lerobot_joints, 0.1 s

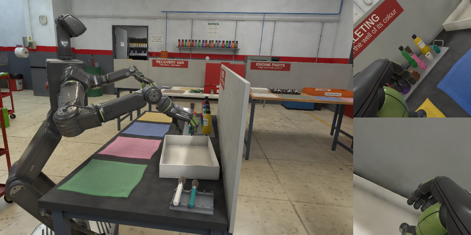R joints -32 65 49 104 -110 56 -153, 423 -557 179, 32 20 -93, 87 -45 20, 35, tips 15 22 124, 21 71 125, 4 72 125, -13 73 122, -28 75 110. L joints 61 49 -46 88 97 -61 -32, 568 193 203, 17 -26 -95, -51 80 -31, 48, tips 15 -15 125, 21 -79 125, 4 -78 125, -12 -79 121, -28 -81 109. Torso joints 442. Base. Camera -73 -1372 481, 47 85 -25, 88 -47 4
{"right_j1.pos": -32.2, "right_j2.pos": 64.7, "right_j3.pos": 49.4, "right_j4.pos": 103.8, "right_j5.pos": -110.3, "right_j6.pos": 56.5, "right_j7.pos": -153.5, "right_grip.pos": 36, "right_thumb_x.pos": 15.3, "right_thumb_y.pos": 22.1, "right_thumb_z.pos": 124.1, "right_index_x.pos": 20.9, "right_index_y.pos": 71.4, "right_index_z.pos": 125.4, "right_middle_x.pos": 3.9, "right_middle_y.pos": 72.0, "right_middle_z.pos": 125.1, "right_ring_x.pos": -12.6, "right_ring_y.pos": 72.7, "right_ring_z.pos": 121.5, "right_little_x.pos": -27.9, "right_little_y.pos": 74.8, "right_little_z.pos": 109.5, "left_j1.pos": 60.7, "left_j2.pos": 49.1, "left_j3.pos": -45.5, "left_j4.pos": 87.8, "left_j5.pos": 97.1, "left_j6.pos": -61.2, "left_j7.pos": -32.5, "left_grip.pos": 50, "left_thumb_x.pos": 15.3, "left_thumb_y.pos": -15.3, "left_thumb_z.pos": 124.5, "left_index_x.pos": 20.7, "left_index_y.pos": -78.6, "left_index_z.pos": 125.4, "left_middle_x.pos": 3.7, "left_middle_y.pos": -78.4, "left_middle_z.pos": 125.3, "left_ring_x.pos": -12.2, "left_ring_y.pos": -78.8, "left_ring_z.pos": 121.3, "left_little_x.pos": -27.6, "left_little_y.pos": -81.3, "left_little_z.pos": 109.0, "t1.pos": 441.8, "forward.pos": 0.0, "left.pos": 0.0, "turn_left.pos": 0.0}

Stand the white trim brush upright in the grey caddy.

{"right_j1.pos": -35.6, "right_j2.pos": 62.1, "right_j3.pos": 54.7, "right_j4.pos": 102.6, "right_j5.pos": -114.2, "right_j6.pos": 60.7, "right_j7.pos": -158.6, "right_grip.pos": 36, "right_thumb_x.pos": 15.4, "right_thumb_y.pos": 21.8, "right_thumb_z.pos": 124.2, "right_index_x.pos": 20.9, "right_index_y.pos": 71.5, "right_index_z.pos": 125.4, "right_middle_x.pos": 4.1, "right_middle_y.pos": 72.1, "right_middle_z.pos": 125.2, "right_ring_x.pos": -12.6, "right_ring_y.pos": 72.7, "right_ring_z.pos": 121.6, "right_little_x.pos": -27.8, "right_little_y.pos": 74.7, "right_little_z.pos": 109.5, "left_j1.pos": 60.7, "left_j2.pos": 49.1, "left_j3.pos": -45.5, "left_j4.pos": 87.8, "left_j5.pos": 97.0, "left_j6.pos": -61.2, "left_j7.pos": -32.5, "left_grip.pos": 50, "left_thumb_x.pos": 15.3, "left_thumb_y.pos": -15.5, "left_thumb_z.pos": 124.5, "left_index_x.pos": 20.7, "left_index_y.pos": -79.3, "left_index_z.pos": 125.5, "left_middle_x.pos": 3.5, "left_middle_y.pos": -78.6, "left_middle_z.pos": 125.4, "left_ring_x.pos": -12.1, "left_ring_y.pos": -79.7, "left_ring_z.pos": 122.0, "left_little_x.pos": -27.5, "left_little_y.pos": -81.3, "left_little_z.pos": 108.9, "t1.pos": 441.8, "forward.pos": 0.0, "left.pos": -0.1, "turn_left.pos": 0.0}
